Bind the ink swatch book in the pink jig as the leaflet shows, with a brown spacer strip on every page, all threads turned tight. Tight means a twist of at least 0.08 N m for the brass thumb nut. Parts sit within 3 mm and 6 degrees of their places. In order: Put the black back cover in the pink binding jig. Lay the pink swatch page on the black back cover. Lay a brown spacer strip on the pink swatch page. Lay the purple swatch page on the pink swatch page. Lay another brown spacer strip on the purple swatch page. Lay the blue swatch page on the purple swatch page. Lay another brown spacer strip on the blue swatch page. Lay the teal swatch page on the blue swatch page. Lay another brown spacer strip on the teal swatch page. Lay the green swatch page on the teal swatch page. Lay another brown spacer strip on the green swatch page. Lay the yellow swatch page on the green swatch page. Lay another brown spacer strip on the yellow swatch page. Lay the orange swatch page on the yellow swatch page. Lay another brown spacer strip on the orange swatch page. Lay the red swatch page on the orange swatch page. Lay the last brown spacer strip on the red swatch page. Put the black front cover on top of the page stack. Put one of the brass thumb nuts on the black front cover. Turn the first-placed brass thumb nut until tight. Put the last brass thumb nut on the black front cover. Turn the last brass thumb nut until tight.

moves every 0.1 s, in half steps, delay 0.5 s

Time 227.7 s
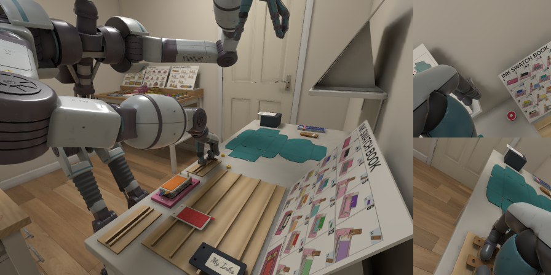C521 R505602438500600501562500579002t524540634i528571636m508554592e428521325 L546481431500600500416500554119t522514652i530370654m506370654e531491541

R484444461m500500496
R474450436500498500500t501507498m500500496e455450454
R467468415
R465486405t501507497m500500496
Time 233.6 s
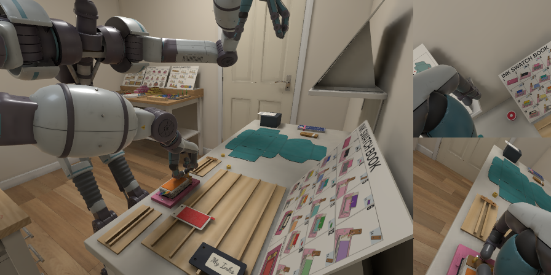C521 R485596402499600498562502578003t524541632i527572635m508556579e394508305 L546481431500600500416500554119t522514652i530370654m506370654e531491541

Rt498485510
Rt501484509m500500501
Rt502484506
Rt502486504
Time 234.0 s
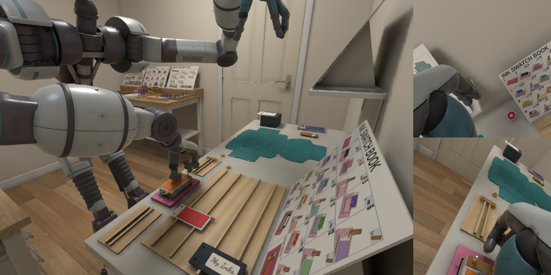C521 R485596402499600498562502578022t524528634i525588635m508554589e394508305 L546481431500600500416500554119t522514652i530370654m506370654e531491541

Rt501487502
R497518494502500500500t499487502
R497516494t497488501
R497510494t496490501
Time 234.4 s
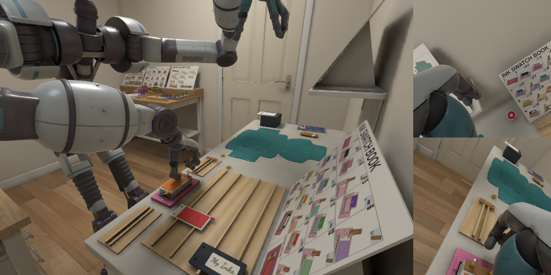C521 R485594403499600498562502578033t522522641i523596640m508554592e395507305 L546481432500600500416500554119t522514652i530370654m506370654e531491541

R495494494t497492501
R497474490t499495500
R504464476t501501500
R508464455502498500500t503507499e475466486
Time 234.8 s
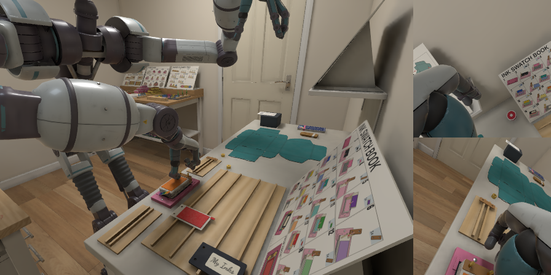C521 R485594403499600497562503579036t522518642i523596640m508554593e396507305 L546482431500600500416500554119t522514652i530370654m506370654e531491541

R511480427502494500500t503508497e464470485
R515492404502494500500t503507497e456480486
R517500390502494500500e452492487
R517500388502494500500e459498490
